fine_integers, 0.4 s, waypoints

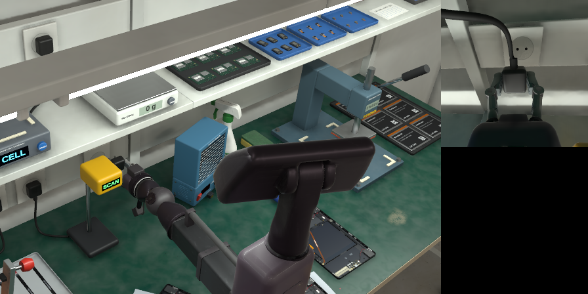R 134 881 174, 4 100 -9, -100 4 0, 35. Camera -630 -229 1260, 58 56 -60, 74 -66 10
13390,88092,17391,-12459,12907,11361,3507

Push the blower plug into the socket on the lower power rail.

12532,89910,15945,-13183,13377,11118,0
